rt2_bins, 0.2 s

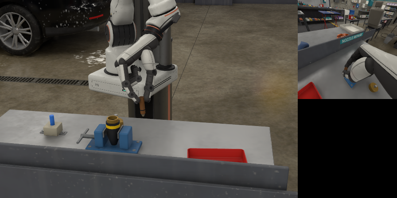R 590 436 1044, 27 36 -89, 78 -62 -1, 1, tips 21 51 176, 23 82 177, 9 64 89, -14 60 80, -31 59 72. Base. Camera 1589 1075 1521, -79 -48 -38, -52 86 -2

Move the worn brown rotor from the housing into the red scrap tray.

0 124 164 120 130 125 138 255 128 128 128 128 127 127 128 128 128 128 128 128 128 128 128 128 128 128
